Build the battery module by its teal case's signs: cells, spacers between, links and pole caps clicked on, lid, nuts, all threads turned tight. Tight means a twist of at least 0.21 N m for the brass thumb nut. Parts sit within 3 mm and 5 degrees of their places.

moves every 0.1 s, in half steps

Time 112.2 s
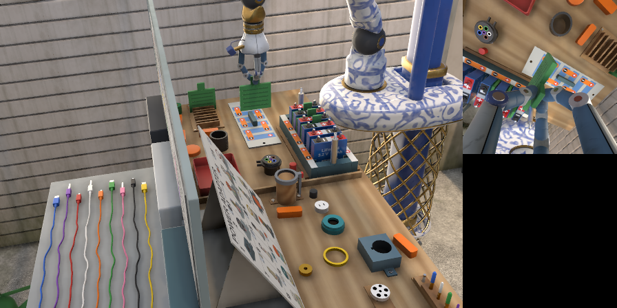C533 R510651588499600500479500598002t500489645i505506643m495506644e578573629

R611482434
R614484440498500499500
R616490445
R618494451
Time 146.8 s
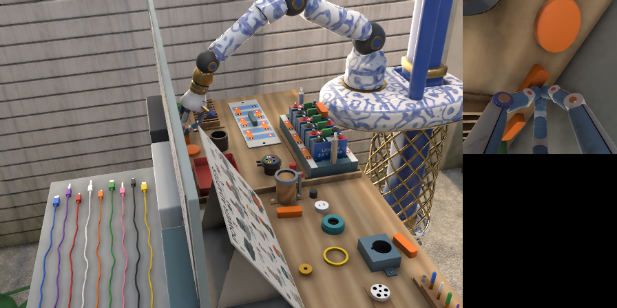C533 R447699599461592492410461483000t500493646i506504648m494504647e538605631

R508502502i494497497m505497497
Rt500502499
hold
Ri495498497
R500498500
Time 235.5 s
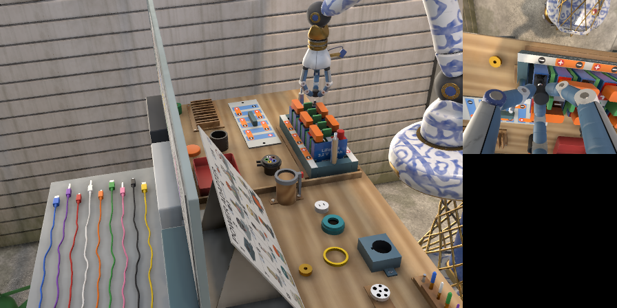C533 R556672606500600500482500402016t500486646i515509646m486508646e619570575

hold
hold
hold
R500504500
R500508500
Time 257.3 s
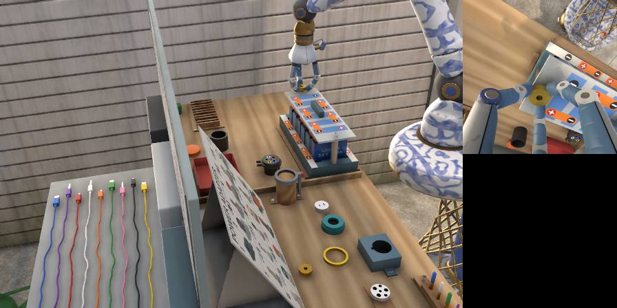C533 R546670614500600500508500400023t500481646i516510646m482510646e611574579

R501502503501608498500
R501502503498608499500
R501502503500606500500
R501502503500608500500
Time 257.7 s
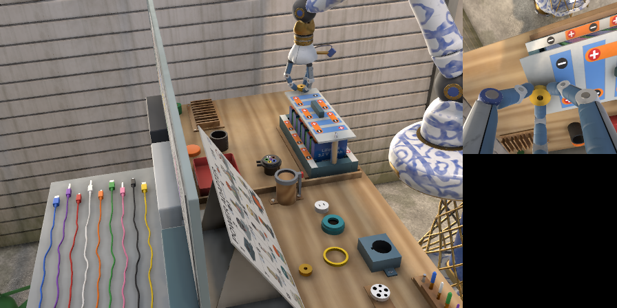C533 R546670614500600500436500423023t500482646i517510646m482511646e610574577

R501502503500608500500t500510496m514489492
R502502505500608500500
R502502505500608500500
R502502505500608500500
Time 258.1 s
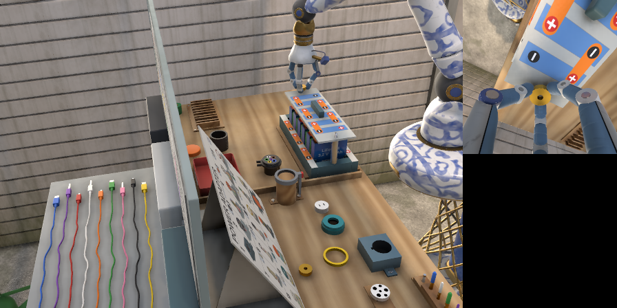C533 R546670614500600500401500489023t500482646i518510646m483511646e608574574

R503502504500608500500
R503502504500608500500i483493492m512489493
R504502505501608498500
R504502505501608498500
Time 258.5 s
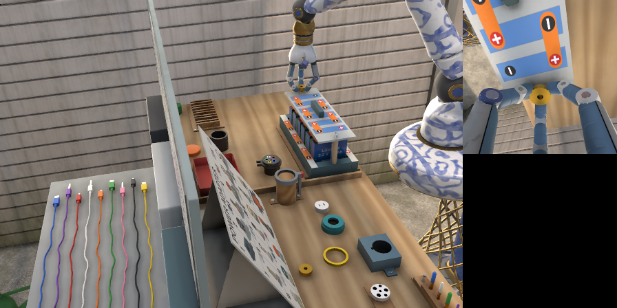C533 R546671614500600500421500562023t500481646i518510646m484511646e606575571

R504502505500610500500
R504502505500610500500m510489493
R504502505500608500500
R504502505502606501500
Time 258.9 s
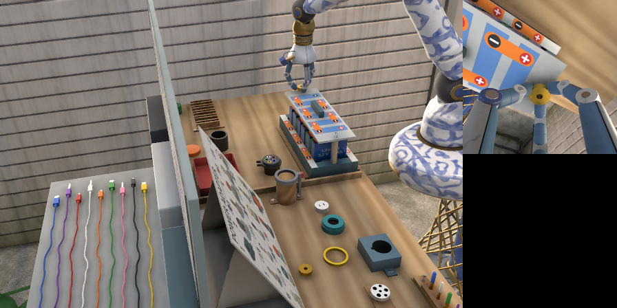C533 R546671614500600499478501598023t500480646i518509646m484510646e604576568

R504502505502608501500
R505502503501608498500
R505502503501608498500
R505502503500608500500
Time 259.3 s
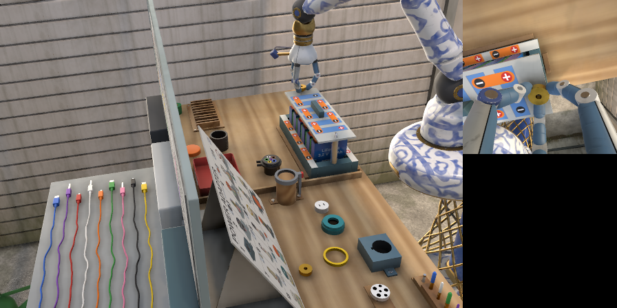C533 R546671614500600500560500580023t500479647i517509646m483509645e601576564

R505502503502608501500
R504502502500608500500
R504502502500608500500
R504502502501608498500i487494493m513493494
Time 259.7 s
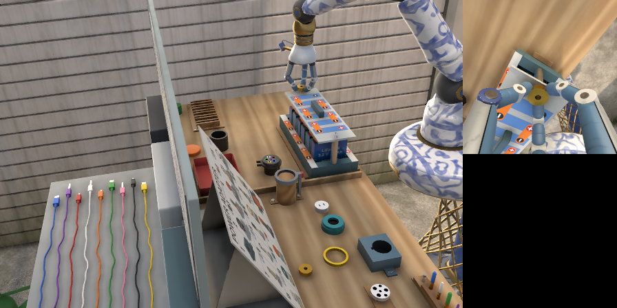C533 R546671614499600500599501515023t500479647i515509646m481508646e598578560

R504502502501606498500
R502502501500604500500
R504502502502588501500
R503500504501564498500t500513495i489492494m515493493
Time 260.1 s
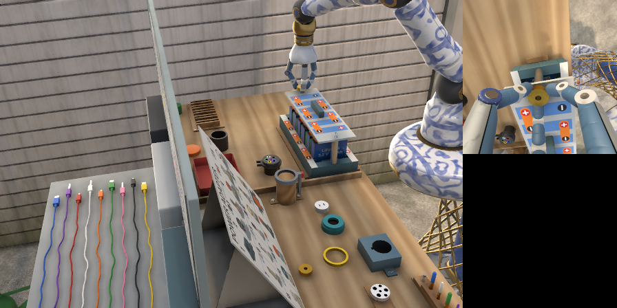C533 R546671614499600500584501447023t500480646i515510646m480508646e595581555

R501500503501536498500
hold
hold
hold
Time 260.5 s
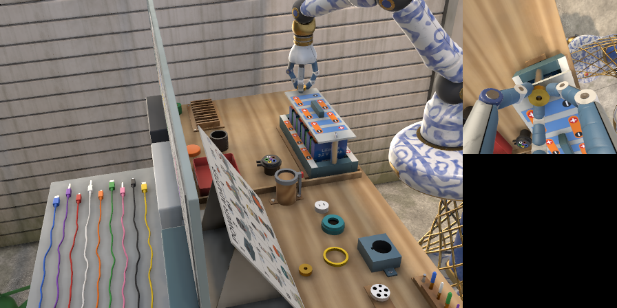C533 R546671614500600500575500434023t500481646i515510646m481509646e594582553

R503500504500498500500t500506498i494495497m508496497
R503500504500496500500t500499500i499500500m500499500
R503500504500490500500i501500500m499500500
R502502501500480500500t500498500i502501500m499501500
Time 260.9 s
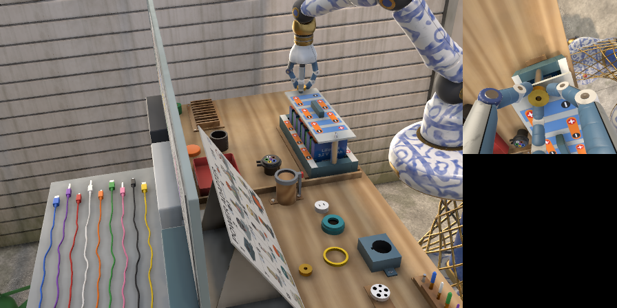C533 R546671614500600500579500439026t500479647i516510646m478510647e594581554

R500502500500460500500t500498500m499501500
R499500497500438500500t500497500i503502500m499502500
R499498497499416497500t500493499i506503500m496504499
R499496497499398497500t500493499i506503500m497504499
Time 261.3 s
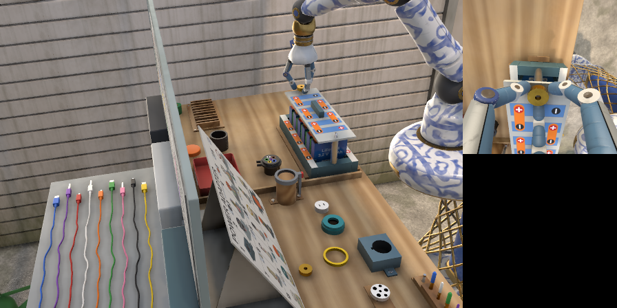C533 R546671614500600500599500484034t500474646i520512646m476512646e596580557

R498498499500390500500t500496500m499502500
R498498499499388502500
R500500500498390499500
R500500500498388499500t500501500i501500500m501500500
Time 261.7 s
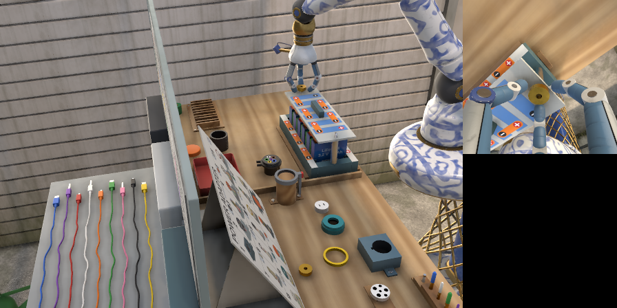C533 R546671614500600500580500561039t500472647i523514646m475514647e600577562

R500500500500388500500
R500498500500388500500
R500500500500388500500
R500500500498388499500
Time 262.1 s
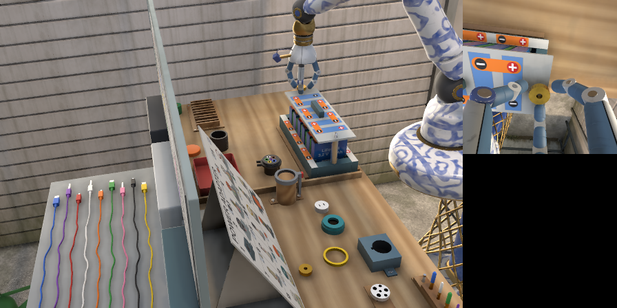C533 R546671614500600500510500599039t500472647i524514646m476514647e603576566

R500500500498390499500
R500500500500388500500
R500500500500388500500
R500500500500390500500
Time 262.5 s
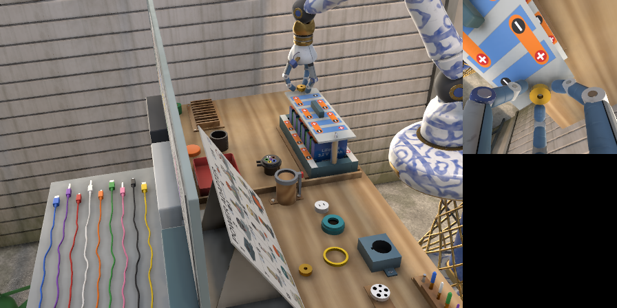C533 R546671614500600500434500575039t500472647i524514646m476514647e605575570

R500500500500390500500
R500500500500390500500
R500498500501388498500
R500500500501388498500
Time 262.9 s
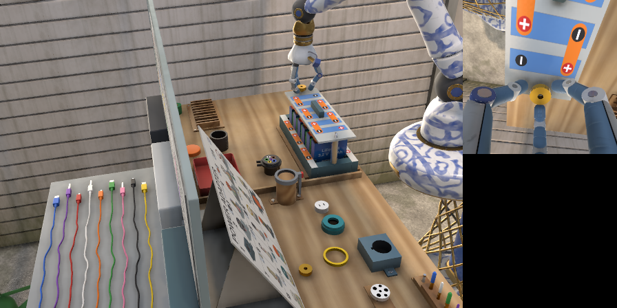C533 R546670614500600500400500504039t500472647i524514646m476514647e607575573

R500500500498390499500
R500500500498388499500
R500500500500388500500
R500500500500388500500
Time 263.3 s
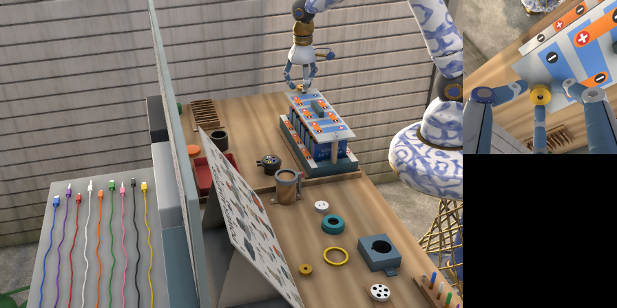C533 R546671614500600500428500431039t500472647i524514646m476514647e609574576

R500500500500390500500
R500500500500388500500
R499498497500388500500
R499498497500390500500
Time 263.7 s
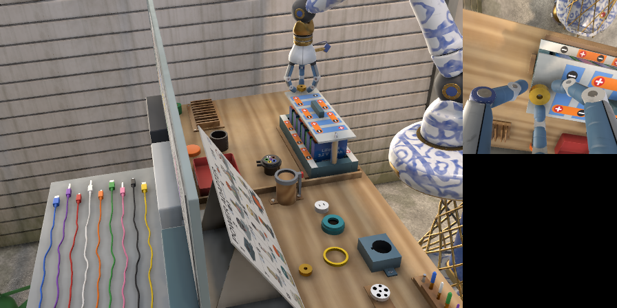C533 R546670613500600500501500400039t500472647i524514646m476514647e611574579

R500500500500388500500
R500500500500392500500t500503500i498499500m502499500
R500500500500404500500t500505500i496498500m504498500
R500500500500426500500
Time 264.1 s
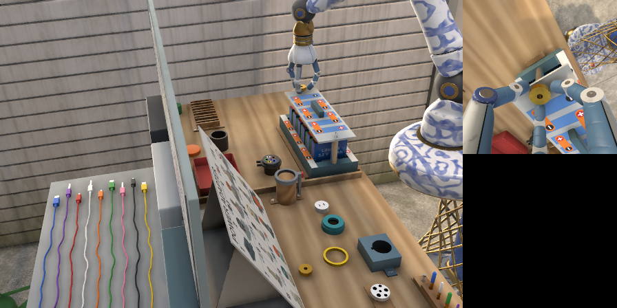C533 R546671614500600500568500426034t500476647i522513646m478513647e612575582

R500500500500458500500t500505500i496498500m504498500
Rt500505500i496498500m504498500
Rt500505500i496498500m504497500
Rt500499500i501500500m504497500
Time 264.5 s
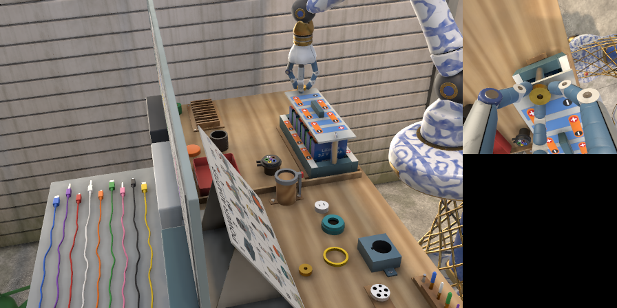C533 R546671614500600501576500435026t500479647i519511647m482511647e613575583

R500500500500504500500t500499500i501500500m504497500
R500500500500522500500t500505498i495497498m504498498
R500500500500546500500t500510496i489494495m509495495
R500500500500574500500t500509497i490494496m508495495
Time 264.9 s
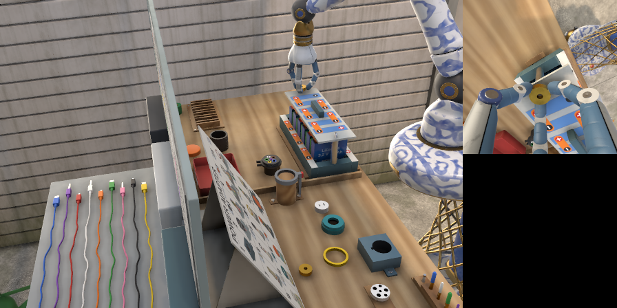C533 R546671614500600500559500420024t500480646i518510646m484511646e612575582

R502500501500594500500t500509497i489494496m509493495
R502498501500604500500t500510496i488494495m510492495
R502498501500606500500t500511496i487493494m511491494
R500500500500606500500t500512495i486492493m513490493
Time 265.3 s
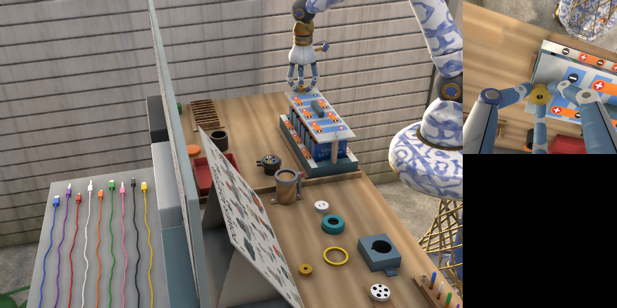C533 R546671614500600500488500401023t500480647i517510646m484510646e611574579

R500500500500606500500t500513494i485492492m514490491
R500500500500606500500
R500500500500606500500m514490492
R502498501500606500500
